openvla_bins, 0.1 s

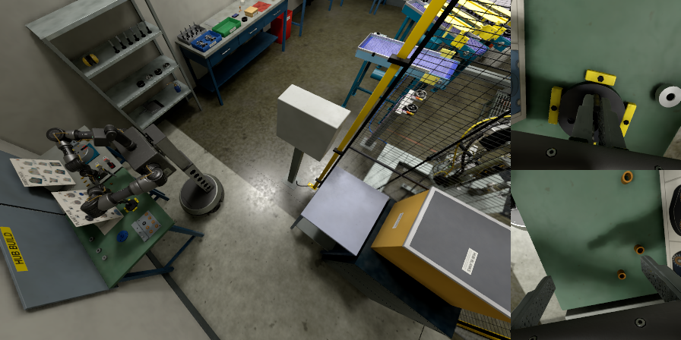R -1269 92 1487, 9 42 90, -64 71 -27, 110. L -1101 274 1471, 9 43 90, 64 -72 28, 8. Base. Camera 2245, -9 -43 -90

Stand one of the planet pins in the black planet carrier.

128 128 128 128 128 128 255 128 128 128 128 128 128 54 128 128 128
